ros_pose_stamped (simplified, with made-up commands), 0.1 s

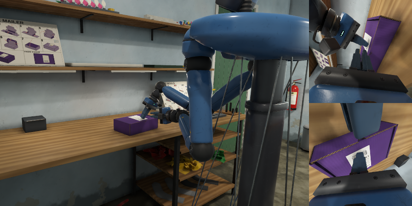R 567 226 91, 19 47 -86, -26 87 41, 0. L 474 203 121, 95 29 -12, -12 -4 -99, 9. Base. Camera -650 856 424, 85 -50 -17, -50 -86 2
right_pose: {position: {x: 0.5674, y: 0.2265, z: 0.0910}, orientation: {x: -0.107, y: 0.960, z: 0.229, w: 0.125}}
right_gripper: {position: 0.0000}
left_pose: {position: {x: 0.4744, y: 0.2032, z: 0.1208}, orientation: {x: -0.602, y: 0.446, z: -0.395, w: 0.532}}
left_gripper: {position: 0.0087}
base: {forward: 0.0000, left: 0.0000, turn_left: 0.000}

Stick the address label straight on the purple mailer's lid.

right_pose: {position: {x: 0.5676, y: 0.2265, z: 0.0882}, orientation: {x: -0.107, y: 0.960, z: 0.228, w: 0.124}}
left_pose: {position: {x: 0.4750, y: 0.2036, z: 0.1203}, orientation: {x: -0.602, y: 0.446, z: -0.395, w: 0.532}}
left_gripper: {position: 0.0093}
base: {forward: 0.0000, left: -0.0001, turn_left: 0.000}
